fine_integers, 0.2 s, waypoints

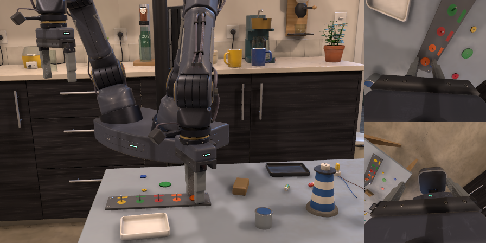R 437 89 253, 0 0 -100, 0 -100 0, 110. L 373 494 18, 0 0 -100, -42 -91 0, 33. Camera 943 979 374, -72 -65 -25, -67 74 -2
43664,8870,25304,31397,-5,-33,11000,37312,49363,1795,30665,-6765,24,3275

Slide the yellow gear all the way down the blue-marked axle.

43653,8871,25305,31406,-3,-17,11000,37332,49360,1795,30661,-6769,28,3875
